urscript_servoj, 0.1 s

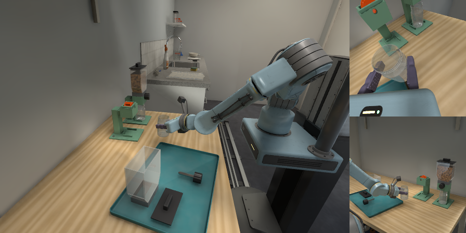R joints -71 59 -49 118 -105 33 -14, 577 159 939, 79 -51 -33, -55 -83 -3, 53. Torso joints 537. Camera 483 841 1291, 9 -90 -43, -99 -11 4
servoj([-1.2368, 1.0368, -0.8580, 2.0532, -1.8260, 0.5684, -0.2411])
rq_move(68)
set_torso([0.537])

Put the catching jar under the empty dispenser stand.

servoj([-1.1440, 1.0440, -0.8371, 2.0621, -2.1736, 0.5954, 0.0139])
rq_move(74)
